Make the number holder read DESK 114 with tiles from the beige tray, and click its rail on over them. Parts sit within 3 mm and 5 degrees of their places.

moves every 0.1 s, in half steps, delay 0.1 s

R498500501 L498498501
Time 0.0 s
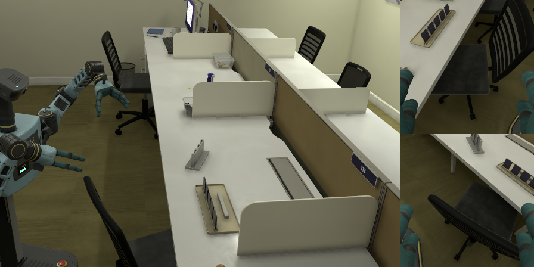C526 R394691584552557564583483447112t519434631i519566631m481566631r481434631e330722524 L413689703547560435415512450112t519566631i519434631m481434631r481566631e340706773

R498496501 L498496501
R498488501e500490500 L498490501e500490500
R498478499e500478500 L498478501e500478500
R498466499e498466501 L498466499e498464501
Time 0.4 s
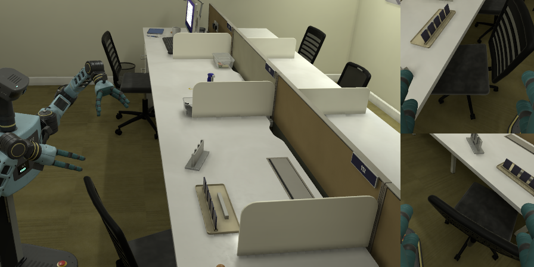C526 R394690584552557564583484447112t519434631i519566631m481566631r481434631e330722524 L413688703547561435415512450112t519566631i519434631m481434631r481566631e341706773

R496456499e498456501 L498454499e498454501
R498444501e500446500 L498444499e500446500
R498436501e506440500 L498436501e508444500
R498436501e508440500 L498436501e510446499
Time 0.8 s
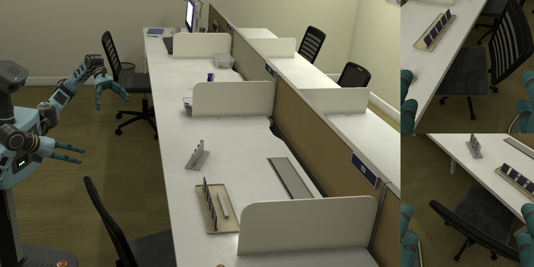C526 R394682584552557564583483447112t519434631i519566631m481566631r481434631e330715524 L413680703547560435415512449112t519566631i519434631m481434631r481566631e341698773

R498444501e506450500 L498444501e510454499
R498452501e502456501 L498452499e504458499
R498452501e500454500 L498452499e502456499
R498456501e498456501 L498456499e498456501
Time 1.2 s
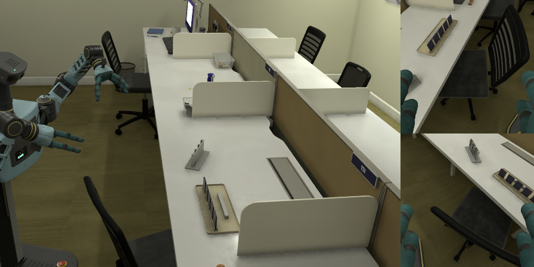C526 R394673584552557564583484447112t519434631i519566631m481566631r481434631e331705524 L413671703547561436415512449112t519566631i519434631m481434631r481566631e342690772

R498452499e498454501 L496452501e498452501
R498450499e498450501 L498450501e498448501
R498442499e502444499 L498442501e502444499
R498448501e502450499 L498448501e502450499
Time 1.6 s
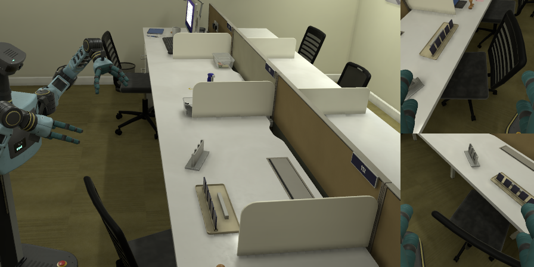C526 R394663584552557564583484447112t519434631i519566631m481566631r481434631e331697524 L413662703547561435415512450112t519566631i519434631m481434631r481566631e342681772

R498456501e500456500 L498456499e500456500
R498456501e500456500 L498456499e500456500
R498456501e498458501 L498456499e498456501
R496450499e500452500 L496450501e500452500
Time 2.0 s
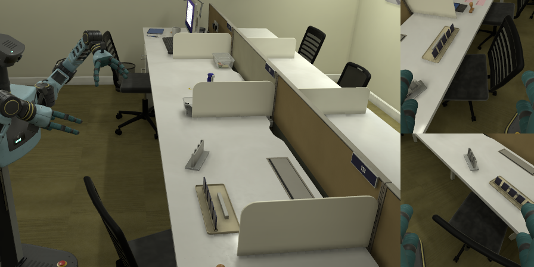C526 R394655584552557564583484447112t519434631i519566631m481566631r481434631e331688524 L413653703547561436415512449112t519566631i519434631m481434631r481566631e342673772

R496450501e500452500 L498450501e500450500
R498450501e500452500 L498450501e500450500
R498450501e500450500 L498450501e500450500
R498448499e500450500 L498448499e500450500
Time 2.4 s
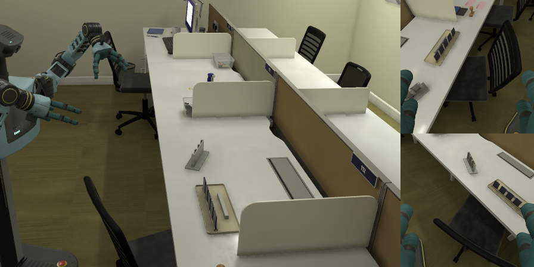C526 R394646584552557564583484447112t519434631i519566631m481566631r481434631e331680524 L413645703547561435415512449112t519566631i519434631m481434631r481566631e342664772

R498450499e500452500 L496450499e500452500
R498452499e500452500 L496450499e500452500
R498456501e498456501 L498454501e498454501
R498462501e491458498 L498462501e488450501
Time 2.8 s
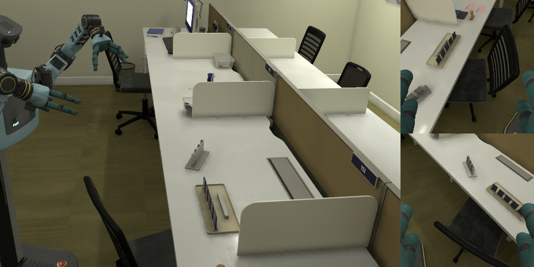C526 R394638584552557564583484447112t519434631i519566631m481566631r481434631e331671524 L413636703547561436415512450112t519566631i519434631m481434631r481566631e342656772

R498472501e491468498 L498472501e488462501
hold
hold
hold
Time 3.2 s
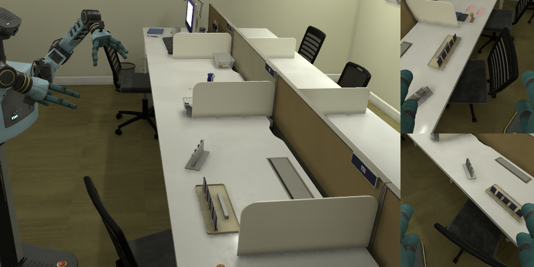C526 R394634584552557564583484447112t519434631i519566631m481566631r481434631e330665524 L413632703547560435415512450112t519566631i519434631m481434631r481566631e340649773

hold
B501501498
B506504489
B513508477
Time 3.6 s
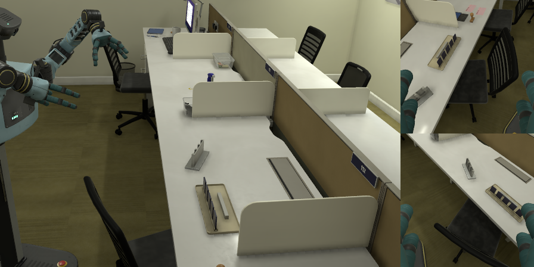C526 R394633584552557564583483447112t519434631i519566631m481566631r481434631e330665524 L413632703546560435414512450112t519566631i519434631m481434631r481566631e341649773

B520512464
B526516452
R504500501 B532519442
B536521434
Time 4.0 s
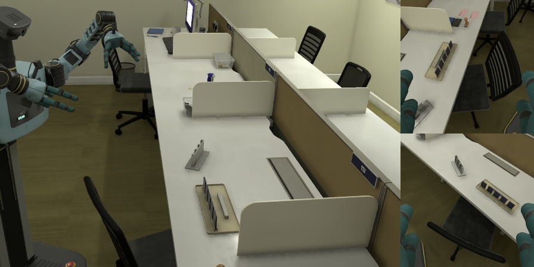C526 R396633577559557557576483437112t519434631i519566631m481566631r481434631e326665525 L429632693538560430409512460112t519566631i519434631m481434631r481566631e362649771

B540522429
B542523425
B543524423
B542524424
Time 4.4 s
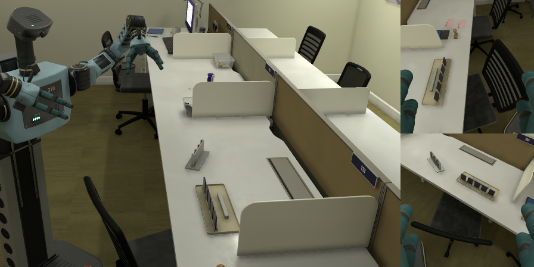C526 R397633564570557543561483422112t519434631i519566631m481566631r481434631e318665529 L455632671522560424403512481112t519566631i519434631m481434631r481566631e404649762

B540523427
B537521433
B533519441
B527516451
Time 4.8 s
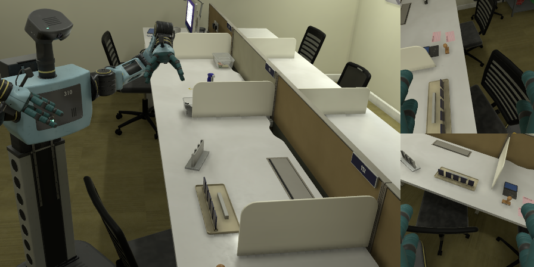C526 R397633553577557529545484412112t519434631i519566631m481566631r481434631e311665534 L473632647507561421401512500112t519566631i519434631m481434631r481566631e445649743

B521512462
B514508474
B507505487
hold
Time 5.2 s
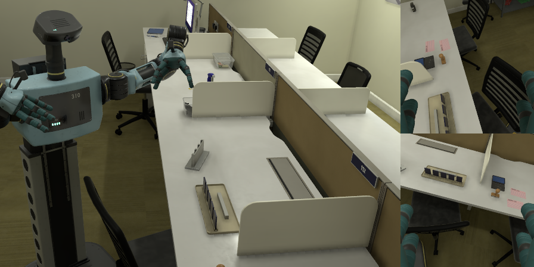C526 R395633546580557520534484408112t519434631i519566631m481566631r481434631e307665538 L482632630498561420401512512112t519566631i519434631m481434631r481566631e466649729

hold
hold
hold
hold
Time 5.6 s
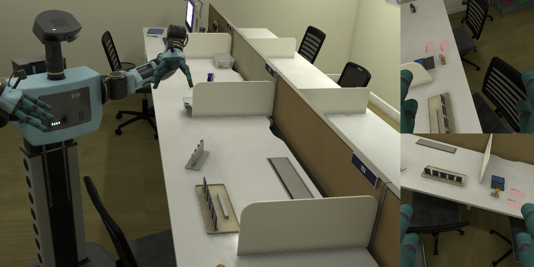C526 R394633546580557519534483407112t519434631i519566631m481566631r481434631e307665538 L482632629498560420401512512112t519566631i519434631m481434631r481566631e467649728

hold
hold
hold
hold
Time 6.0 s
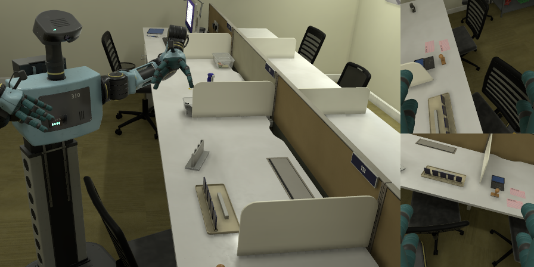C526 R394633546580557519534484407112t519434631i519566631m481566631r481434631e307665538 L482632629498561420401512512112t519566631i519434631m481434631r481566631e467649728

hold
L504518499508514477500t500498500i500503500m500503500r500497500
L512538497514530454500t500488500i500512500m500512500r500488500
L519562495522544438500t500488500i500512500m500512500r500488500
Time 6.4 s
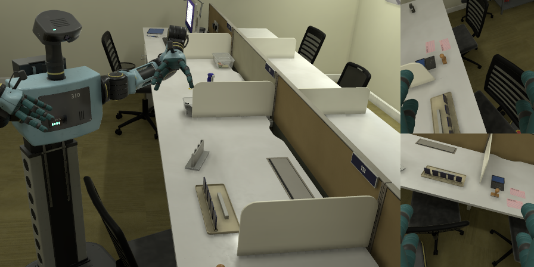C526 R394633546580557519534484407112t519434631i519566631m481566631r481434631e307665538 L483634629498563422403518517112t519565631i519435631m481435631r481564631e467649728

L528580494525552433500t500489500i500511500m500511500r500489500
L533600493528558430500t500489500i500511500m500511500r500489500
L540614493530562427500t500489500i500511500m500511500r500489500
L543628490533568426500t500489500i500511500m500511500r500489500
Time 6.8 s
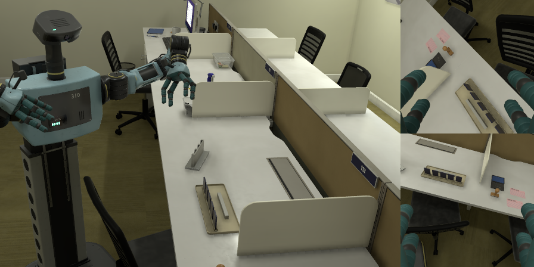C526 R394633546580557519534484407112t519434631i519566631m481566631r481434631e307665538 L488649628503573432428549550083t519549631i519450631m481450631r481550631e468649727

L545636491536572428500t500489500i500511500m500511500r500489500
L547642489539576431500t500489500i500511500m500511500r500489500
L549644490541580432500t500489500i500511500m500511500r500489500
L549644488542584436500t500488500i500512500m500512500r500488500
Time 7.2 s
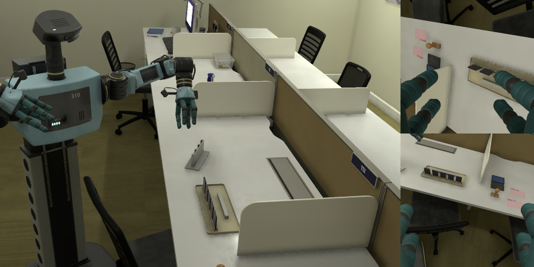C526 R394633546580557519534483407112t519434631i519566631m481566631r481434631e307665538 L497673626510584447482554582056t519535631i519462631m481462631r481538631e469648726

L549644488543586440500t500488500i500512500m500512500r500488500
L549644488543588444500t500494500i500512500m500512500r500488500
L549644488544588448500t500494500i500506500m500506500r500494500
L545638490543586455500i500506500m500506500r500494500
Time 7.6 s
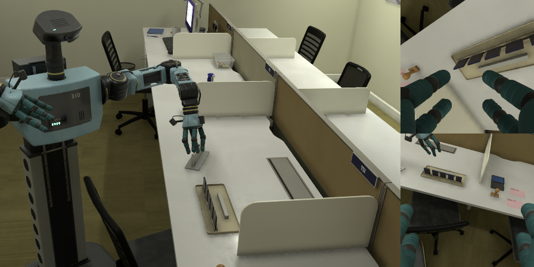C526 R394633546580557519534483407112t519434631i519566631m481566631r481434631e307665538 L506699624516591463544527586031t519523631i519476632m481476632r481524632e476651720

L543630490543584459500t500492498i500509497m500509497r500491497
L539618491542582463500t500498499i500502499m500502499r500498499
L533604493539578468500t500501500
L528582494536574473500i500498501m500498501r500502501e522528452
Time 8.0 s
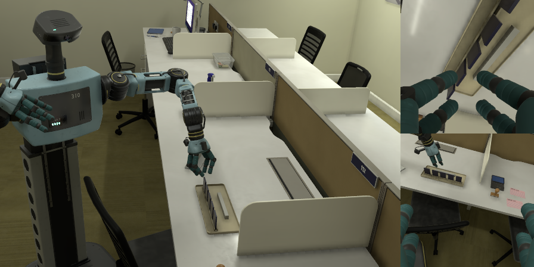C526 R395633546580557519534483407112t519434631i519566631m481566631r481434631e307665538 L514722622523595477584493554020t519518630i519482630m481482630r481518630e482658710

L519562495531566479500
L512536497521546486500
hold
L502504501503506497500
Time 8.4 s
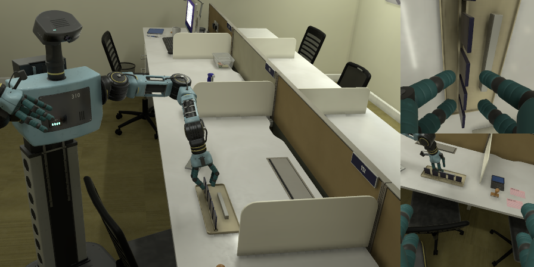C526 R395633546580557519534484407112t519434631i519566631m481566631r481434631e307665538 L518732622526595484596477518024t519520631i519480631m481480631r481520631e485662703

hold
hold
L505508495507500509500t500495500i500505500m500505500r500495500
L510518491511500518500t500492497i500512496m500512496r500488496
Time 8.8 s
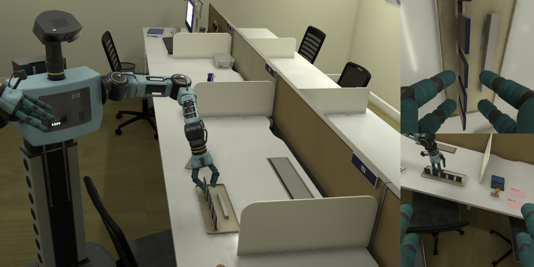C526 R394633546580557519534483407112t519434631i519566631m481566631r481434631e307665538 L518733622526595485596476517024t519520631i519480631m481480631r481520631e485662703

L515526487516500527500t500496500i500504500m500504500r500496500
L515528487516500529500t500490496i500515494m500515494r500485494
L512528490516498529500t500501502i500498502m500498502r500502502
L509528493516500527500t500494498i500510496m500510496r500490496
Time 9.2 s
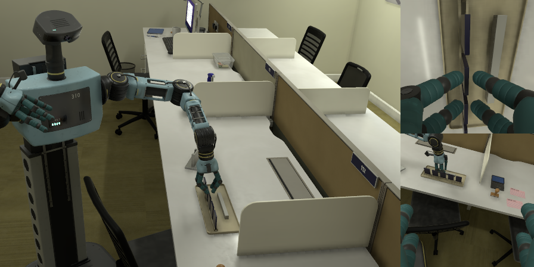C526 R395633546580557519534484407112t519434631i519566631m481566631r481434631e307665538 L520738620511599494598490515004t519511629i519491628m481491628r481509628e488665695

L503528497511500518500t500505502i500493503m500493503r500507503
L499528498t500503501
L498520501
hold
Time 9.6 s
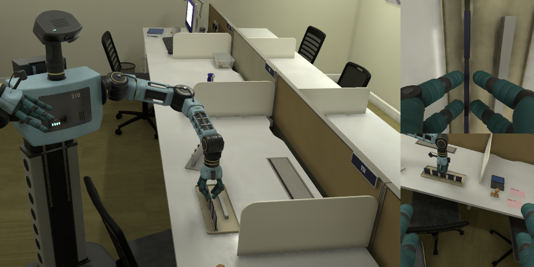C526 R395633546580557519534484407112t519434631i519566631m481566631r481434631e307665538 L521743619500600500599500515010t519514631i519488630m481487630r481513630e489669687

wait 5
L499498502
hold
hold
hold
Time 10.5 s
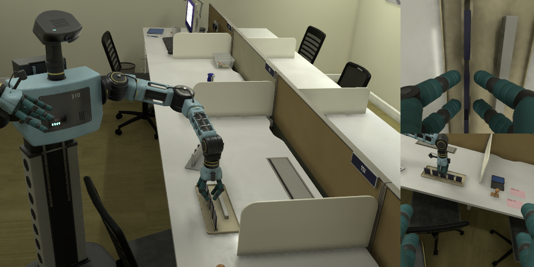C526 R394633546580557519534484407112t519434631i519566631m481566631r481434631e307665538 L521743619501600500599499515013t519515631i519485631m481485631r481515631e489669686

L496502501501500502500t500496500i500505500m500505500r500495500
L496504501
Lt500495500i500505500m500505500r500495500
L499502502t500495500i500505500m500505500r500495500
Lt500495500i500505500m500505500r500495500
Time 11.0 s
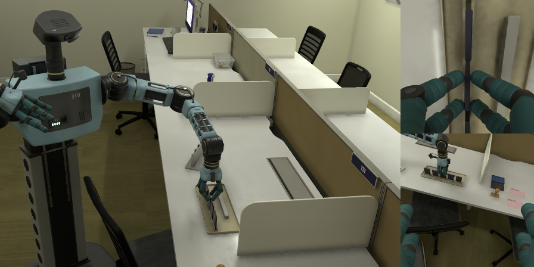C526 R394633546580557519534484407112t519434631i519566631m481566631r481434631e307665538 L521744619500600500599500515004t519510631i519490631m481490631r481510631e489669686

L499498502t500499500i500503499m500503499r500497499
L498488501t500496498i500508496m500508496r500492496
L500470500t500493496i500513493m500513493r500488493
L500436500r500487493
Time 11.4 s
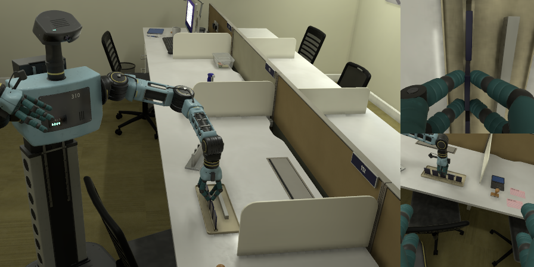C526 R394633546580557519534484407112t519434631i519566631m481566631r481434631e307665538 L521744619500600500599500515003t519509632i519491632m481491632r481509631e489669686

L499408504498496499500r500488494
L495402520493478490500
L493412541486456479500
L491430565480438472500
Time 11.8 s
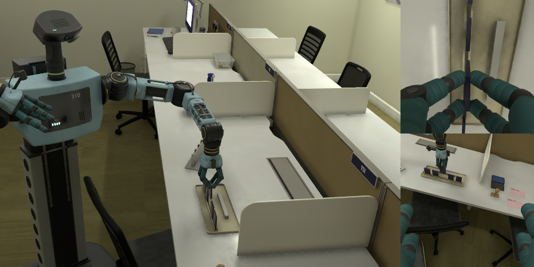C526 R395633546580557519534484407112t519434631i519566631m481566631r481434631e307665538 L521731620502600499598498519001t519509631i519492631m481492631r481509631e489665690

L491442586477430471500
L487454603476426473500
L487464618478422479500
L486474628479420485500
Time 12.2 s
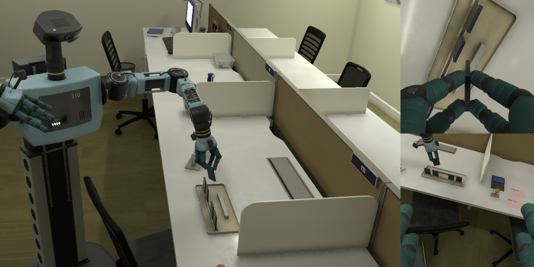C526 R394633546580557519534484407112t519434631i519566631m481566631r481434631e307665538 L520719636524597490578487561001t519509631i519492631m481492631r481509631e482657710

L486482637481418493500
L485490641483414499500e411452583
L487496645484412502500e410460571
L488500644485410504500e411468560
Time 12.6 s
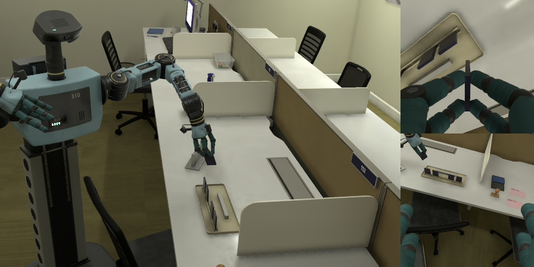C526 R394633546580557519534484407112t519434631i519566631m481566631r481434631e307665538 L518716659533594494538493592001t519509631i519492631m481492631r481509631e468647727

L488500644484410502500e409470552
L488500644486410502500
L486500643485412500500
L486500643486414502500
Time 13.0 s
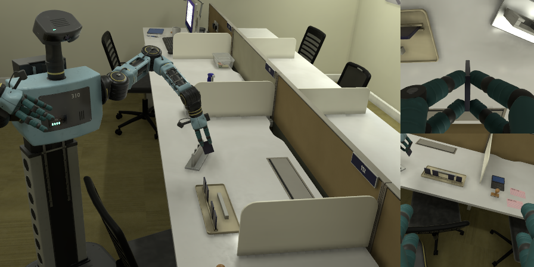C526 R394633546580557519534484407112t519434631i519566631m481566631r481434631e307665538 L516716685533594503484503599001t519509631i519492631m481492631r481509631e451641737

L487502641487414504500e429490522
L490504636488416510500
L490506627487418514500
L493508616487422520500
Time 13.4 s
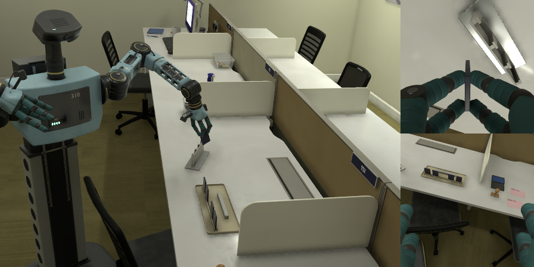C526 R394633546580557519534484407112t519434631i519566631m481566631r481434631e307665538 L514717709526596510437509577001t519509631i519492631m481492631r481509631e439639741

L493510602486424523500
L496512584488428524500
L497514563489436522500e524516497
L498522538494456514500
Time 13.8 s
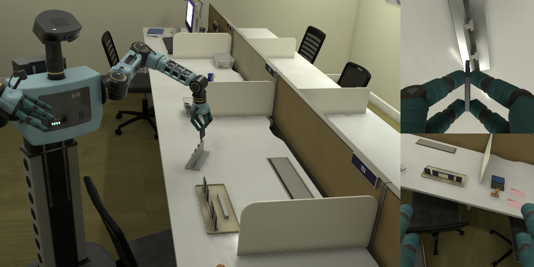C526 R394633546580557519534483407112t519434631i519566631m481566631r481434631e307665538 L513719727508599509409504540001t519509631i519492631m481492631r481509631e438639742

L497526518
L497524505501494502500
L498516501
hold
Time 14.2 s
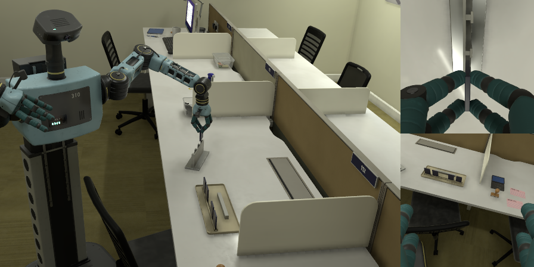C526 R395633546580557519534483407112t519434631i519566631m481566631r481434631e307665538 L512723730502600508404500527001t519509631i519492631m481492631r481509631e441642741

hold
L498500501
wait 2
L498504501
L498510501498500499500
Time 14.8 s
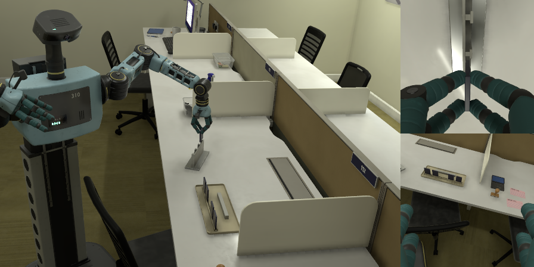C526 R395633546580557519534483407112t519434631i519566631m481566631r481434631e307665538 L512724730502600508404500527001t519509631i519492631m481492631r481509631e442642741

L498512501
L498510499
L495506497
L497504497
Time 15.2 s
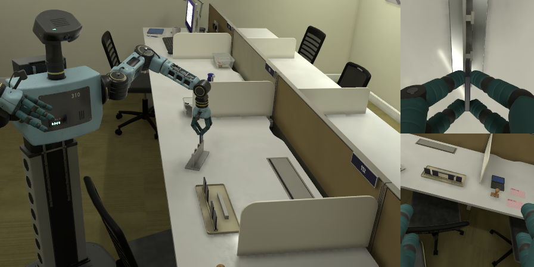C526 R395633546580557519534483407112t519434631i519566631m481566631r481434631e307665538 L512726730502600507404500527001t519509631i519492631m481492631r481509631e442642741

L498504499498500501500
L498506501496500501500
L499510504492500502500
L500516506488500503500
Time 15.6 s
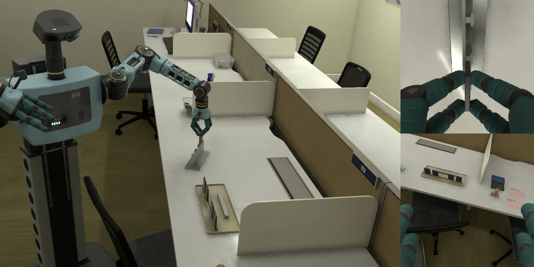C526 R395633546580557519534483407112t519434631i519566631m481566631r481434631e307665538 L512727729502600506404500527001t519509631i519492631m481492631r481509631e442643741

L500526508488500503500
L500536506490500503500
L499540504t500492496i500511495m500511495
L499540502
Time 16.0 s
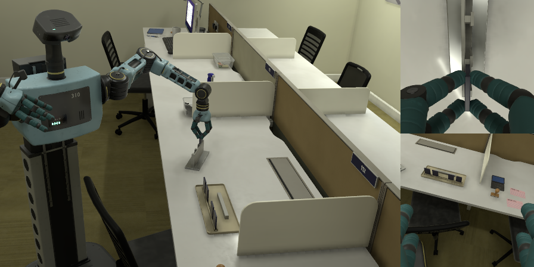C526 R394633546580557519534483407112t519434631i519566631m481566631r481434631e307665538 L512731730500600500404500527001t519509631i519492631m481492631r481509631e443645741

L498530501
L498520501
hold
L498502501
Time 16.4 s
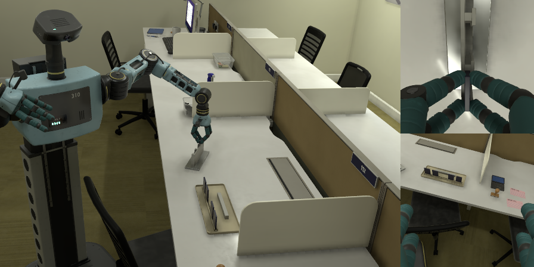C526 R395633546580557519534484407112t519434631i519566631m481566631r481434631e307665538 L512738731500600499404500527001t519509630i519492631m481492631r481509631e446647741

hold
hold
Lt500494497i500509496m500509496r500491496
L498494501t500498499i500503499m500503499r500497499
L498478501t500501500i500499500m500499500r500501500
